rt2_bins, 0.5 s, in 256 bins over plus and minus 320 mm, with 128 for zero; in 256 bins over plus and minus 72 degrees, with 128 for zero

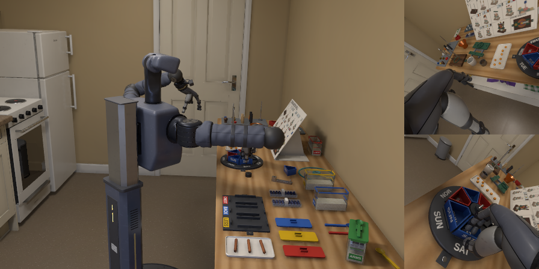R 531 -146 43, 2 6 -100, 62 78 6, 15, tips 15 32 124, 23 62 126, 7 62 125, -10 40 64, -21 39 59. L 460 200 254, 0 0 -100, -100 0 0, 96, tips 15 12 123, 23 -106 124, 6 -106 125, -10 -40 66, -21 -39 60. Base. Camera -924 -1321 744, 66 69 -29, 72 -69 3

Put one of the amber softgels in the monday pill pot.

0 127 121 144 128 128 128 214 128 128 128 128 128 128 128 128 128 128 128 128 128 128 128 142 121 119 128 128 128 54 128 123 129 129 134 128 128 134 128 128 128 128 128 128 128 128 128 128
